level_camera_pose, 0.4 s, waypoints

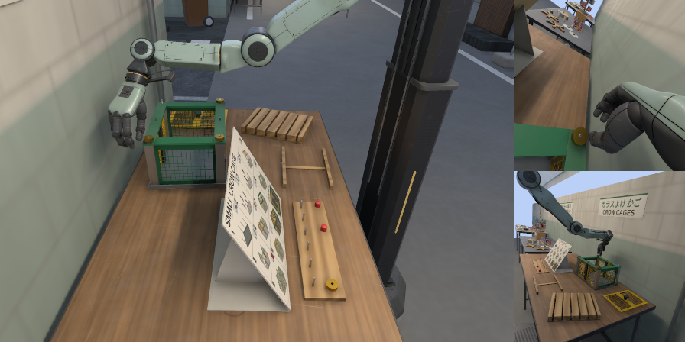R -359 541 986, -2 100 -5, -35 -5 -94, 31, tips 19 34 148, 31 84 150, 8 83 150, -13 48 80. Base. Camera 737, 1 55 84, 100 -3 0
R410635496498600495465495406031t500500500i500500500m500500500r500500500 B500500500

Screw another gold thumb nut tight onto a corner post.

R419635502499600497465497406035t501495501
